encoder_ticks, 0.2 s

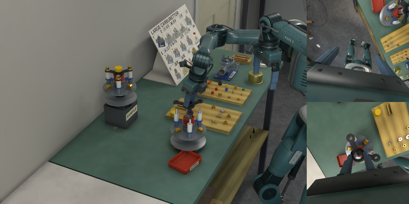R joints 94 21 -86 80 -101 102 -67, 542 -113 217, 14 -21 -97, -82 -57 0, 32. L joints 133 32 -95 107 130 -97 76, 340 93 393, 0 0 -100, 0 -100 0, 110. Torso joints 432. Base. Camera 1136 1393 1198, -24 -82 -52, -96 29 -2
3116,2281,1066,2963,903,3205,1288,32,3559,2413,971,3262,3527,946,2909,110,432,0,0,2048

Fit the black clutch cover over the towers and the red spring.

3103,2283,1058,2967,894,3192,1293,26,3559,2413,971,3262,3527,946,2909,110,432,0,0,2048
